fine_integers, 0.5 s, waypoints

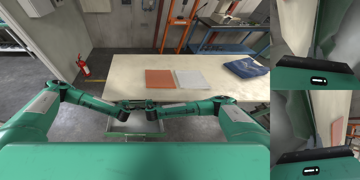R 512 -101 832, 74 0 -67, 67 -1 74, 10. L 507 65 830, 74 -2 -68, -68 0 -74, 9. Base. Head 0 52. Camera 131 -1 1493, 62 0 -79, 0 -100 0
51162,-10094,83184,17346,17149,7716,972,50698,6528,83011,-17298,17453,-7789,912,0,0,0,-4,9009

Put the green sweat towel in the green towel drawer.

50358,-10224,81518,15901,15640,9178,155,49792,6618,81256,-15926,15960,-9140,598,13,2,-1,22,9014
